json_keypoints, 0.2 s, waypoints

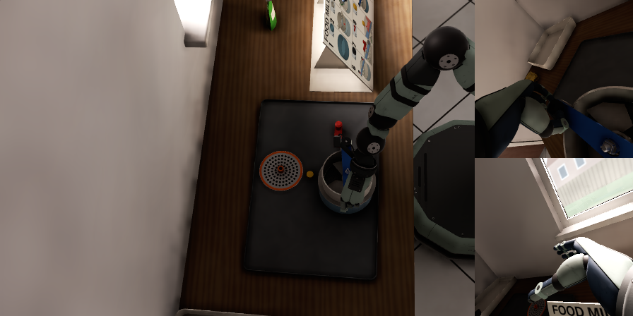R 554 -108 1154, 13 97 -20, 99 -12 8, 81, tips 13 -10 103, 18 89 104, 3 90 105, -11 90 102. L 466 367 917, 0 1 -100, -31 -95 0, 11, tips 15 -22 91, 15 -55 92, 6 -38 53, -8 -36 47. Base. Camera 494 952 2463, 16 -40 -90, -99 -11 -13
{"right": {"points": [537.5, -224.8, 1178.2, 503.9, -102.3, 1150.0, 603.4, -114.4, 1158.4], "thumb": [12.5, -10.3, 103.3], "index": [17.8, 89.0, 104.3], "middle": [3.3, 89.6, 105.3], "ring": [-10.6, 89.9, 102.2]}, "left": {"points": [465.7, 366.0, 1037.3, 460.8, 351.7, 917.2, 470.4, 381.5, 917.4], "thumb": [15.4, -22.3, 90.8], "index": [14.5, -54.5, 91.6], "middle": [5.6, -37.9, 52.7], "ring": [-8.4, -36.0, 47.0]}, "base": [0.0, 0.0, 0.000]}

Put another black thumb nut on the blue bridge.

{"right": {"points": [537.3, -224.6, 1178.2, 503.7, -102.1, 1150.1, 603.2, -114.2, 1158.5]}, "left": {"points": [466.2, 367.4, 1038.9, 459.2, 360.0, 918.9, 473.4, 374.1, 918.8], "thumb": [15.2, -34.2, 85.8], "index": [17.0, -41.5, 84.6], "middle": [5.6, -38.0, 52.6], "ring": [-8.4, -35.5, 47.5]}, "base": [0.0, 0.1, 0.000]}
